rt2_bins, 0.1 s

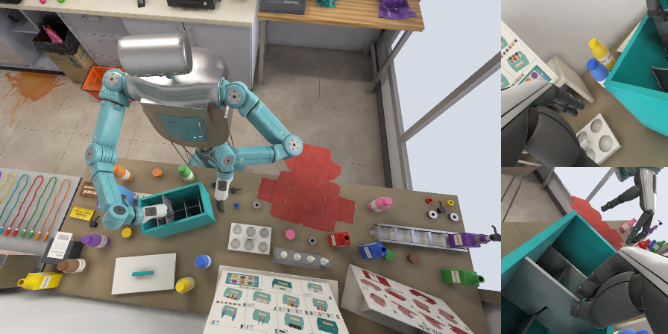R 518 -19 210, -1 2 -100, -38 93 2, 0, tips 14 42 124, 21 54 126, 2 55 125. L 420 220 236, 0 0 -100, -100 0 0, 96, tips 15 12 123, 21 -106 124, 4 -106 125. Base. Camera 661 376 1205, -38 -5 -93, -12 99 -1

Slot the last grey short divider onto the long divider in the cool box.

0 128 128 118 128 128 128 255 128 128 128 128 128 128 128 128 128 128 128 128 128 128 128 0 128 128 128 128 128 128 128 128 128 128 128 128
